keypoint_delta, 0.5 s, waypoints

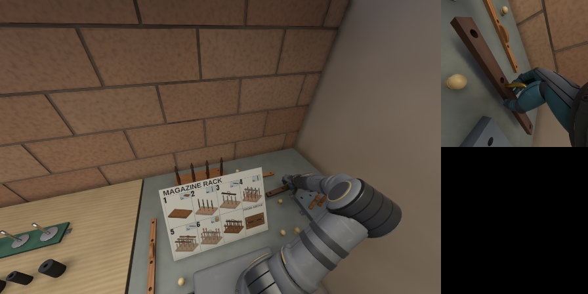R 370 658 502, 32 94 12, -36 0 93, 20, tips 13 24 104, 20 56 105, 5 57 105. Base. Camera 720, 0 61 79, 100 0 0

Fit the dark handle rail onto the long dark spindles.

R430384546495500514506500486t501515496i499492498m500492498
